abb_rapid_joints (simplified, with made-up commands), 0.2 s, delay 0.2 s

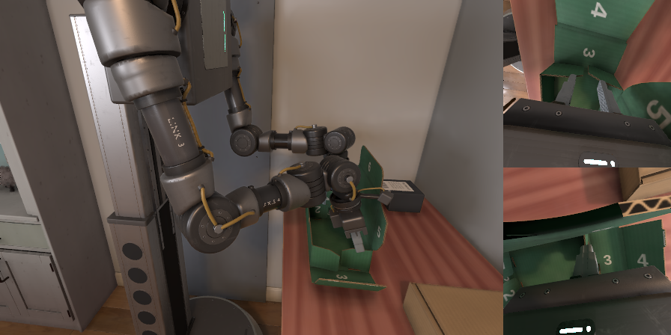R joints 12 5 -39 94 18 -83 21, 498 -100 80, 36 0 -93, -1 -100 0, 0. L joints 11 -7 -10 90 -22 -103 -59, 466 129 78, 1 0 -100, 100 -2 1, 41. Torso joints 926. Base. Camera 304 -663 513, -12 92 -38, 99 13 0
T_ROB_R: MoveAbsJ [11.6,4.7,-38.6,94.0,18.0,-83.5,21.3], v10, fine, tool0;
T_ROB_R: g_MoveTo 0.0;
T_ROB_L: MoveAbsJ [11.0,-6.6,-9.9,90.3,-21.9,-102.7,-58.6], v10, fine, tool0;
T_ROB_L: g_MoveTo 41.0;
Set_torso [926.3];
Set_base [0.0,0.0,0.0];

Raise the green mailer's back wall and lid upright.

T_ROB_R: MoveAbsJ [11.7,4.2,-37.8,92.4,17.5,-82.7,20.9], v40, fine, tool0;
T_ROB_L: MoveAbsJ [11.8,-6.3,-10.4,87.4,-21.6,-101.2,-58.0], v60, fine, tool0;
T_ROB_L: g_MoveTo 41.7;
Set_torso [925.3];
